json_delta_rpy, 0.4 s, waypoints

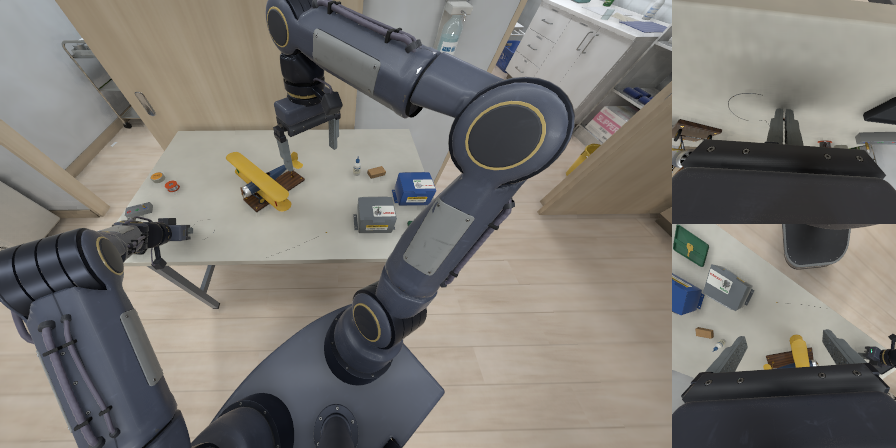R 393 -269 355, 0 0 -100, 0 100 0, 110. L 694 78 20, 49 -38 -79, 62 79 0, 3. Camera 30 -46 673, 45 -37 -81, -63 -78 0

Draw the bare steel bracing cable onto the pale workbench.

{"right": {"position": {"x": -0.3, "y": 0.0, "z": -0.3}, "rotation": {"roll": 0.0, "pitch": -0.1, "yaw": 0.0}}, "left": {"position": {"x": -0.2, "y": -0.4, "z": -0.1}, "rotation": {"roll": -0.3, "pitch": -0.1, "yaw": -1.0}, "grip": 0.25}}
